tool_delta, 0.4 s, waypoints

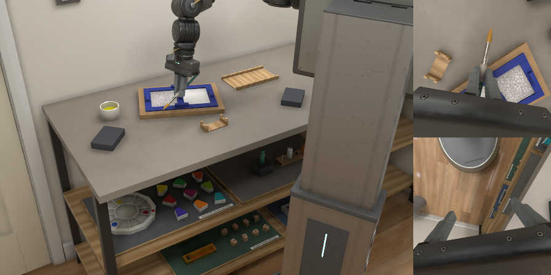R 498 715 1315, 0 100 0, -88 0 48, 110. L -91 752 1428, -12 98 -14, -78 -1 62, 12. Base. Camera 1661, 0 55 84, 100 0 0

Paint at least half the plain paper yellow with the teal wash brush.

R500500500 L529570489502476477488 B500500500
